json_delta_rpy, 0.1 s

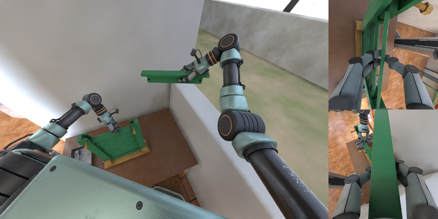R 620 88 649, -15 73 -66, 98 21 1, 14, tips 0 -15 145, 12 16 146, -12 16 146. L 365 409 362, -18 -42 -89, -69 -60 42, 2, tips 0 10 145, 12 -9 147, -12 -10 146. Base. Head 17 50. Camera 129 26 980, 61 19 -77, 29 -96 0

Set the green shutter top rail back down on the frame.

{"right": {"grip": 0.00}, "left": {"position": {"x": -0.2, "y": 0.6, "z": -0.2}, "grip": 0.00}}
